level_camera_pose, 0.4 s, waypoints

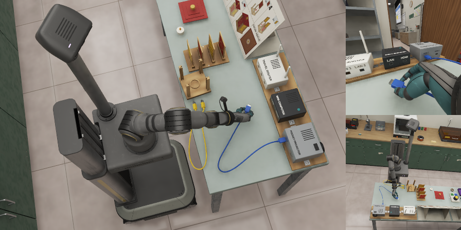R 197 1658 653, 33 68 65, 89 0 -45, 8, tips 13 25 104, 13 55 105, 6 38 54. Base. Camera 1705, -7 93 36, 100 8 0
R549915413533568565589500455008t500500500i500500500m500500500 B500500500

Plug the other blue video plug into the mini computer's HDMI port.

R553912410554568550574491433000t500507498i501493498
